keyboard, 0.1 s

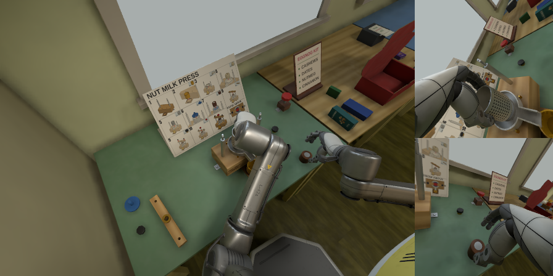R 355 711 407, -22 95 21, 21 -16 96, 68, tips 12 9 134, 26 93 135, 7 93 136, -11 43 71. L 82 629 444, -21 95 21, -25 16 -96, 61, tips 12 -8 134, 26 -86 135, 7 -86 135, -11 -46 61. Base. Camera 789, -6 83 56, 100 7 0

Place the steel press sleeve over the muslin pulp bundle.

L> f2 x15
